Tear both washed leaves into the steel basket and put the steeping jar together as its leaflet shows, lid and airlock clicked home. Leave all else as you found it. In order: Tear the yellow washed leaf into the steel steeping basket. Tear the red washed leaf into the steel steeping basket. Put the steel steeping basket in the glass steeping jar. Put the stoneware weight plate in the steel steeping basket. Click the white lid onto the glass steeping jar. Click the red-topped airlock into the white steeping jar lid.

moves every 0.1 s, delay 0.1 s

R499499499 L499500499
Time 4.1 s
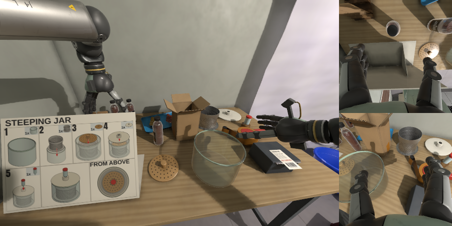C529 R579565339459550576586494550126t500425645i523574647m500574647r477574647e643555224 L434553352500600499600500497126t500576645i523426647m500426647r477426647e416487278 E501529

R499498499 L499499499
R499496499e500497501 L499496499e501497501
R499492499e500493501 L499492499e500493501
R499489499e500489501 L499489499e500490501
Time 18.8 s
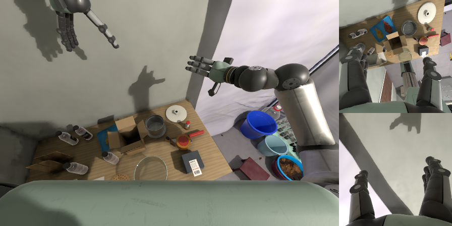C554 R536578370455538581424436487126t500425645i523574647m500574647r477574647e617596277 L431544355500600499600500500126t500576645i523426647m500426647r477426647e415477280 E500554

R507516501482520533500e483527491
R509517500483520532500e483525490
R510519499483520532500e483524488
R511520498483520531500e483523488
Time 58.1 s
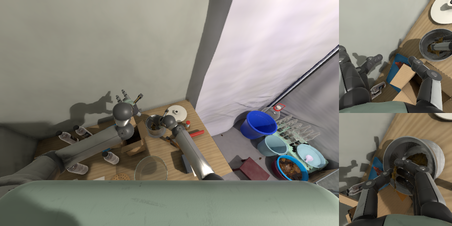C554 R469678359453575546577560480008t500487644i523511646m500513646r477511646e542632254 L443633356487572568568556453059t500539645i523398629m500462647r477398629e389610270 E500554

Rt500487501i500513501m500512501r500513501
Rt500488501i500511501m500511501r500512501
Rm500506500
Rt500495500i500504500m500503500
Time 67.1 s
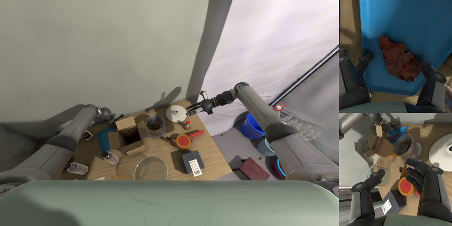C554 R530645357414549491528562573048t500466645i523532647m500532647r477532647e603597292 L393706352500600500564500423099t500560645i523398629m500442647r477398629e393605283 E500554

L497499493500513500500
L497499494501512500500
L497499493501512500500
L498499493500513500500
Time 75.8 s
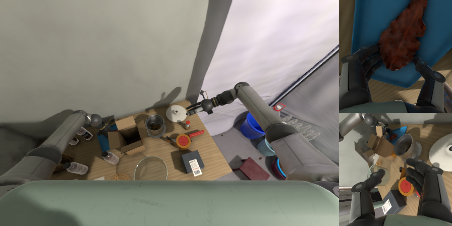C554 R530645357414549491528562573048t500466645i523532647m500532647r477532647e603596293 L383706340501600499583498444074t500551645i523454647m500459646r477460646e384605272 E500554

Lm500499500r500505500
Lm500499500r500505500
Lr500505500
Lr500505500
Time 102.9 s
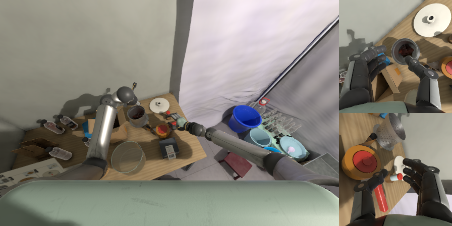C554 R498672359428542555500420560034t500473645i523525646m500525647r477525647e603614270 L435640373479581555589539475042t500531645i523471646m500471647r477471646e421626269 E500554

hold
hold
hold
hold
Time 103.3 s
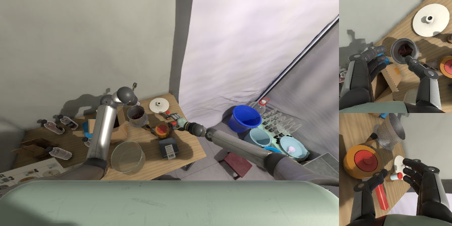C554 R498672359428541555500420560034t500473645i523525646m500525647r477525647e602614271 L435640373479581555588540475042t500531645i523471646m500471647r477471646e420626270 E500554

L499501500500498499500
L499503500500495497500
L499506501499492494500
L498509503499489492500
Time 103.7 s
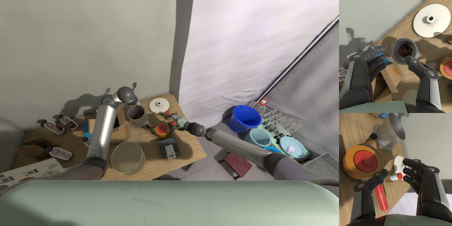C554 R498672359428541555500420560034t500473645i523525646m500525647r477525647e603614271 L435642374479582553592535481042t500531645i523471646m500471647r477471646e421626270 E500554

L498510505499486492500
L497510505498485491500
L497509505498485491500
L498509505499484491500
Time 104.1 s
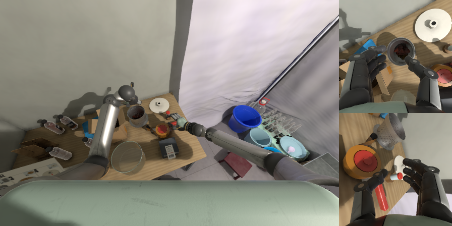C554 R498672359428541555500420560034t500473645i523525646m500525647r477525647e603614271 L434646376480586547597524499042t500531645i523471646m500471647r477471646e423626272 E500554

L498509504499484492500
L498510504499484492500
L497511505498484492500
L497512506498484493500
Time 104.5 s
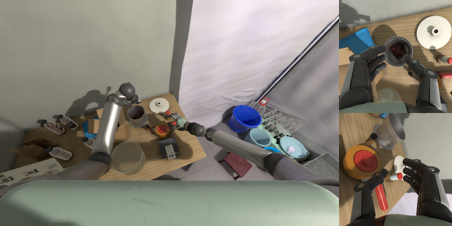C554 R498672359428541555500420560034t500473645i523525646m500525647r477525647e602614271 L433652379480590539596511525042t500531645i523471646m500471647r477471646e424625275 E500554

L497515505499483494500
L497518505499483494500
L497520504499484494500
L498520504499486495500
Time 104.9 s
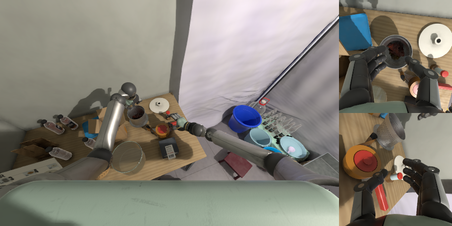C554 R498672359428541555500420560034t500473645i523525646m500525647r477525647e603614271 L431659381480593532589504546042t500531645i523471646m500471647r477471646e424623278 E500554

L499516503499490496500
L499511501499494497500
L499505500500497499500
L500501499
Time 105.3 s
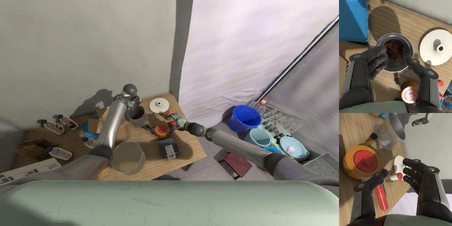C554 R498672359428541555500420560034t500473645i523525646m500525647r477525647e603614271 L431665382480594527582500558042t500531645i523471646m500471647r477471646e424622280 E500554

hold
hold
L499503499498500498500
L499507499496500495500
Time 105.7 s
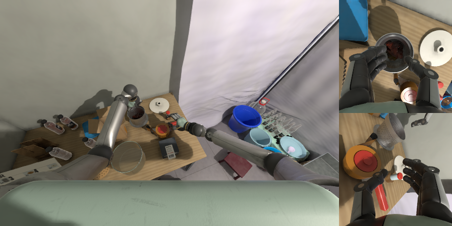C554 R498672359428541555500420560034t500473645i523525646m500525647r477525647e603614271 L431666383480594528582500558042t500531645i523471646m500471647r477471646e425622280 E500554

L499513500494500492500
L499519500491501490500
L498522500489501488500
L499523500490501487500
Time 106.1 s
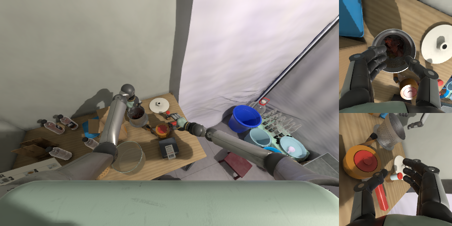C554 R498672359428541555500420560034t500473645i523525646m500525647r477525647e602614271 L430673383493598516582496558042t500531645i523471646m500471647r477471646e432619285 E500554

L500521499492501490500
L501519499494501493500
L499518499
L499518498
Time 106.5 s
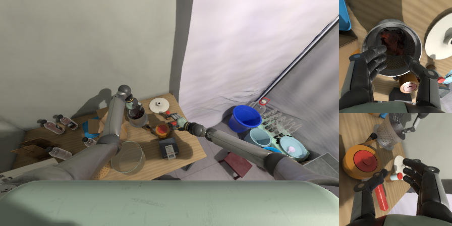C554 R498672359428541555500420560034t500473645i523525646m500525647r477525647e603614270 L431683383507600505582491557042t500531645i523471646m500471647r477471646e433615291 E500554

L499518498
L500518499
L501518499
L501518499
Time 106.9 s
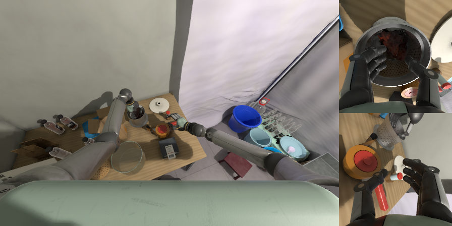C554 R498672359428541555500420560034t500473645i523525646m500525647r477525647e603614271 L431692382507600505581492557042t500531645i523471646m500471647r477471646e431614292 E500554

L500516499
L499513499t500502500i500498500m500499500r500498500
L500508499t500505500i500495500m500495500r500495501
L500502498t500509500i500492500m500492500r500490501
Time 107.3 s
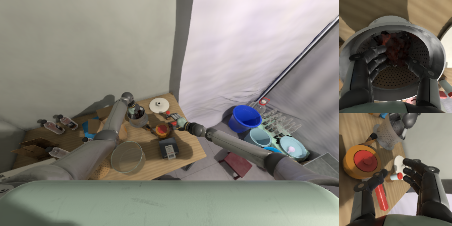C554 R498672359428541555500420560034t500473645i523525646m500525647r477525647e603614271 L430698383506600505582492557044t500531645i523470646m500469647r477471646e431612294 E500554

Lt500513500i500489500m500489500r500485500
L500500498500499499500t500519500i500485500m500488500r500480499
Lt500525498i500480499m500488499r500474497
Lt500530497i500477498m500490499r500471496
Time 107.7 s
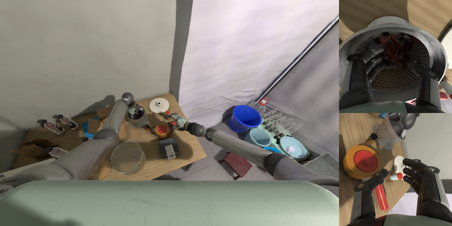C554 R498672359428541555500420560034t500473645i523525646m500525647r477525647e602614271 L430698383507600505581492558059t500533646i523464647m500457647r477465648e431612295 E500554

L500501498t500533495i500475497r500469495
Lt500537494i500473496r500467494
Lt500540493i500471495m500495500r500465493
Lt500544492i500469494m500494500r500463491
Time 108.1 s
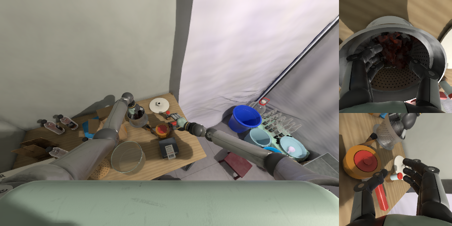C554 R498672359428541555500420560034t500473645i523525646m500525647r477525647e602614271 L430698383507600505581492558062t500533646i523462648m500454647r477463649e430611295 E500554

Li500468493m500494500r500462490
Lt500545491i500466491m500494499r500460488
Li500465490r500458487
Lt500546491i500464489m500495499r500457486
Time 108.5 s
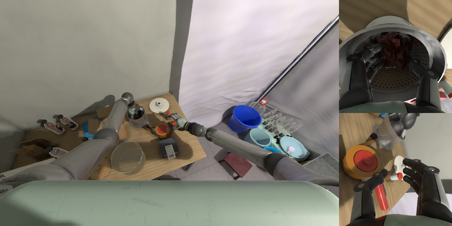C554 R498672359428541555500420560034t500473645i523525646m500525647r477525647e602614271 L431698383507600505581491558064t500533646i523459649m500451647r477461649e430612295 E500554

Lt500547491i500463488m500495499
Lt500548491i500461488r500458487
Lt500548490i500460487
hold
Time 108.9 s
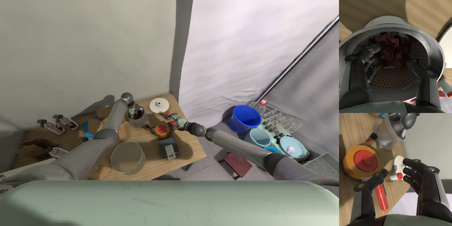C554 R498672359428541555500420560034t500473645i523525646m500525647r477525647e602614271 L431698383509599506581490558065t500532647i523458648m500449647r477459648e430612295 E500554

Lt500548490
hold
Lt500548490m500498500
Lm500499500
hold
hold
Lm500500499
Lm500501499
Lm500501500
hold
hold
hold
Lm500501500
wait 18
Lr500461487
Li500461487
hold
hold
hold
Lr500460487
hold
hold
Lr500459487
hold
hold
hold
hold
hold
hold
Lr500459487
hold
hold
hold
hold
hold
hold
hold
hold
hold
hold
hold
hold
Lr500460487
hold
hold
hold
Li500460487
hold
hold
Li500461487
hold
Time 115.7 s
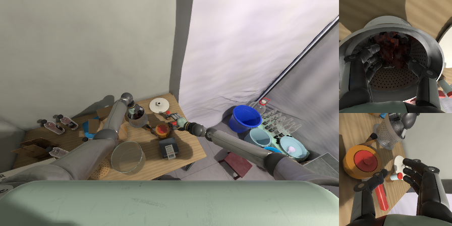C554 R498672359428541555500420560034t500473645i523525646m500525647r477525647e602614271 L430698383509599506581489558064t500531647i523458648m500450646r477459648e430612295 E500554

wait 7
Li500462487
Lr500461487
hold
hold
hold
hold
L500495497r500460487
L500488497499501502500
L505479501
L510473504500502501500
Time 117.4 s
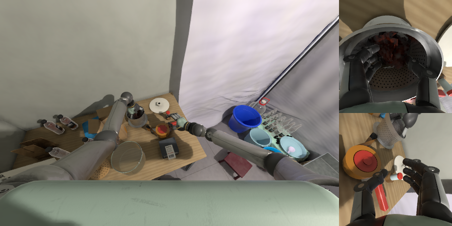C554 R498672359428541555500420560034t500473645i523525646m500525647r477525647e603614270 L432692383508600505582491557063t500530647i523456648m500450646r477458648e432613293 E500554

L516469507500504500500
L519466509500505499500r500461487
L520465511501505499500i500462487
L521465511501505499500
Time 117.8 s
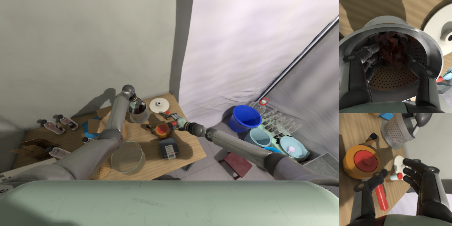C554 R498672359428541555500420560034t500473645i523525646m500525647r477525647e603614270 L439680387509599505585490552063t500530647i523456648m500450646r477458648e436612295 E500554

L521465510500505499500
L521466510500504499500r500461487
L520466510501504499500
L519468509501505500500
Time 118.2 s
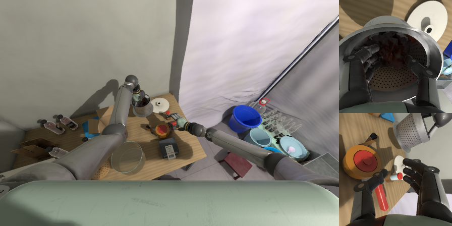C554 R498672358428541555500420560034t500473645i523525646m500525647r477525647e603614270 L448666392511599505588488546063t500530647i523456648m500450646r477458648e441607299 E500554

L514475506500504500500r500460487
L510482504500502499500
L505491501
hold
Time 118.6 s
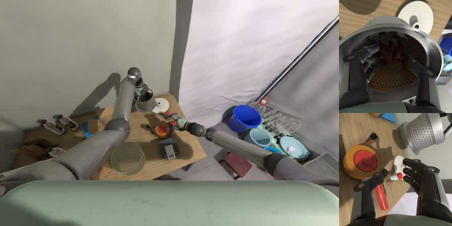C554 R498672358428541555500420560034t500473645i523525646m500525647r477525647e603614270 L453659395512599505590487543062t500530647i523456648m500450646r477457648e444604302 E500554

Lr500461487
L499498499
hold
hold
Li500462487r500462487
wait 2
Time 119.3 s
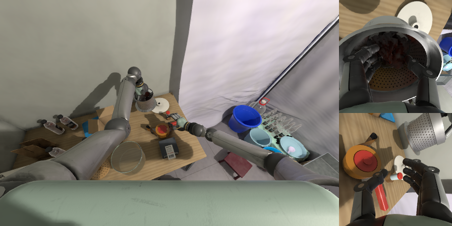C554 R498672358428541555500420560034t500473645i523525646m500525647r477525647e603614270 L453659395512599505590487543062t500530647i523456648m500450646r477457648e444603302 E500554

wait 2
B499499501
Lr500463487 B499498502
Li500461487 B498496503
B497495504
B496494505
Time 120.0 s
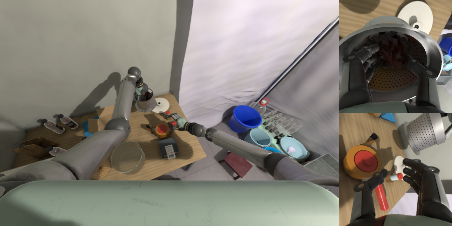C554 R498672358428541555500420560034t500473645i523525646m500525647r477525647e603614270 L453659395512599505590487543062t500530647i523455648m500450646r477457648e444603302 E500554

Li500462487 B496494506
B496493507
Li500463487 B495492507
B495491507
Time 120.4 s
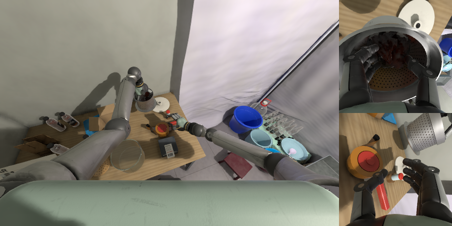C554 R498672358428541555500420560034t500473645i523525646m500525647r477525647e603614270 L453659395512599505590487543062t500530647i523455648m500450646r477457648e444603302 E500554

B495491508
Lr500461487 B495491508
Li500464487 B494491508
B495492507
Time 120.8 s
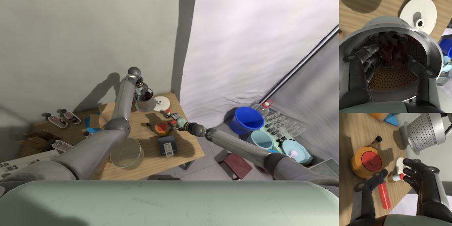C554 R498672358428541555500420560034t500473645i523525646m500525647r477525647e603614270 L453659395512599505590487543062t500530647i523455648m500450646r477457648e444603302 E500554

B495492507
B496493506
B496494506
B497494505
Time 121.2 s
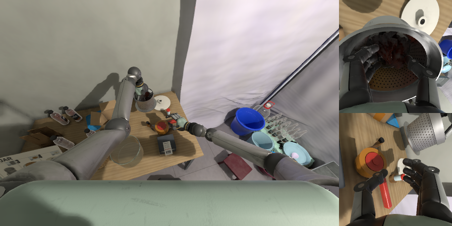C554 R498672359428541555500420560034t500473645i523525646m500525647r477525647e603614271 L453659395512599505590487543062t500530647i523455648m500450646r477457648e443603302 E500554

B497495504
B498497503
hold
B500499501
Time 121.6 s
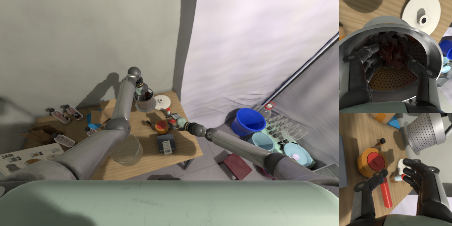C554 R498672359428541555500420560034t500473645i523525646m500525647r477525647e602614271 L453658395512599505590487543062t500530647i523455648m500450646r477457648e443603303 E500554

B499499501
B499498502
Lr500460487 B498497503
Li500464487 B497495504
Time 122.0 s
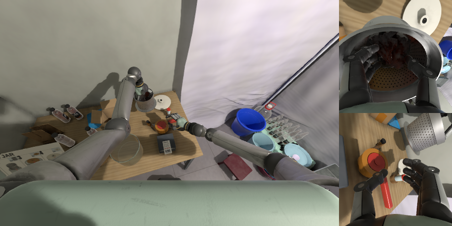C554 R498672358428541555500420560034t500473645i523525646m500525647r477525647e603614270 L453659395512599505590487543062t500530647i523455648m500450646r477457648e444603302 E500554

B496494505
Li500464488 B496493505
L500498498i500463488 B496493506
Lr500462487 B495492507
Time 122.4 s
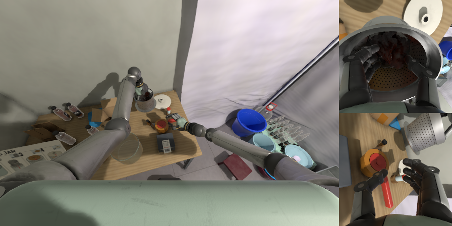C554 R498672358428541555500420560034t500473645i523525646m500525647r477525647e603614270 L453659395512599505590487543063t500530647i523456647m500450646r477456648e444604302 E500554

B495492508
B495491508
B495491508
B495491508
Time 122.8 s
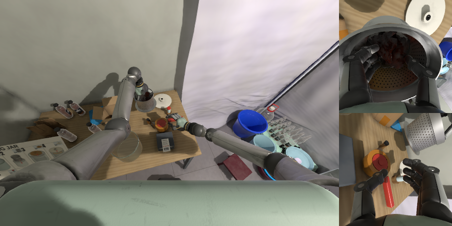C554 R498672358428541555500420560034t500473645i523525646m500525647r477525647e603614270 L453659395512599505590487543063t500530647i523456648m500450646r477456648e444604302 E500554

Li500463488 B495492507
Lr500463487 B495493506
B496493506
B497494506
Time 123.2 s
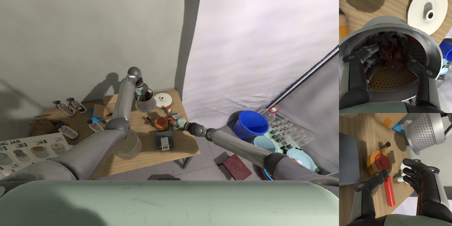C554 R498672359428541555500420560034t500473645i523525646m500525647r477525647e602614270 L453659395512599505590487543063t500530647i523455648m500450646r477457648e443604302 E500554

B497495504
B498497503
B499498502
hold
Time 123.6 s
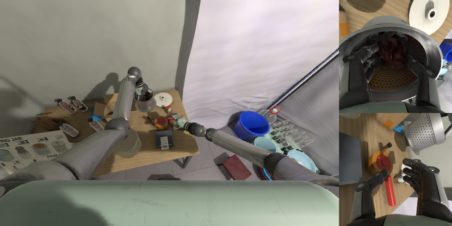C554 R498672359428541555500420560034t500473645i523525646m500525647r477525647e602614271 L453659395512599505590487543063t500530647i523455648m500450646r477457648e443604303 E500554

B499499501
Li500464487 B499498502
B498497503
Li500465487 B497496504
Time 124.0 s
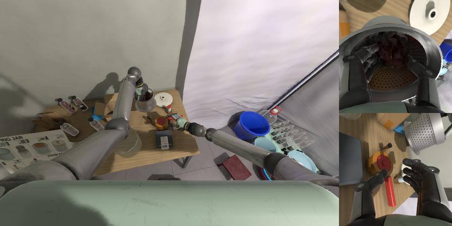C554 R498672358428541555500420560034t500473645i523525646m500525647r477525647e603614270 L453659395512599505590487543063t500530647i523455648m500450646r477457648e444604302 E500554

Li500464488 B496494505
B496493505
B496492506
B495492507
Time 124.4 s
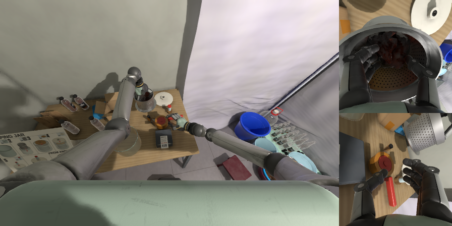C554 R498672358428541555500420560034t500473645i523525646m500525647r477525647e603614270 L453659395512599505590487543063t500530647i523456648m500450646r477457648e444604302 E500554

B495492508
B495491508
B495491508
B495492508
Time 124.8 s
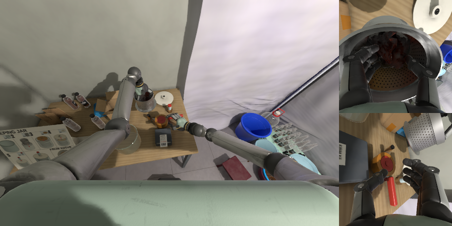C554 R498672358428541555500420560034t500473645i523525646m500525647r477525647e603614270 L453659395512599505590487543063t500530647i523455648m500450646r477457648e444604302 E500554

B495492507
B495492506
B496493506
B497495505
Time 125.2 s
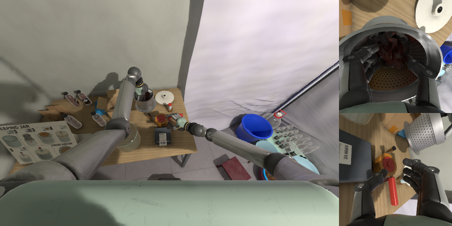C554 R498672358428541555500420560034t500473645i523525646m500525647r477525647e603614270 L453659395512599505590487543063t500530647i523455648m500450646r477457648e444604302 E500554

B497496504
B498496503
B499498502
Li500463488
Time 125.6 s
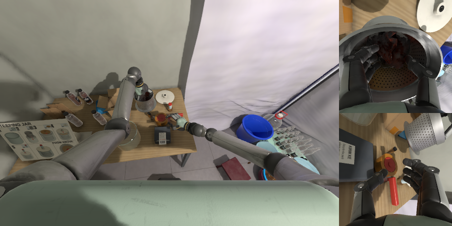C554 R498672359428541555500420560034t500473645i523525646m500525647r477525647e602614271 L453659395512599505590487543063t500530647i523455648m500450646r477457648e443603303 E500554

B499499501
B498498502
B498497503
B498495504
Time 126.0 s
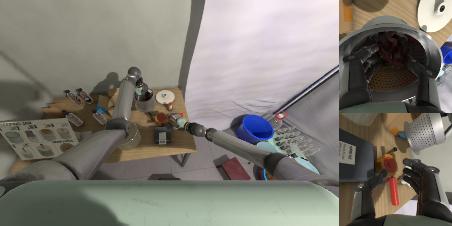C554 R498672358428541555500420560034t500473645i523525646m500525647r477525647e603614270 L453659395512599505590487543063t500530647i523455648m500450646r477457648e444604302 E500554

Li500465487 B497494505
B496493506
B495493506
Li500464488 B495492507
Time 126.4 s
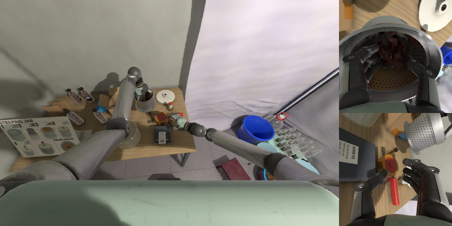C554 R498672358428541555500420560034t500473645i523525646m500525647r477525647e602614270 L453659395512599505590487543063t500530647i523456647m500450646r477457648e443604302 E500554

B495492508
Li500463488 B495491508
B495491507
B495491508
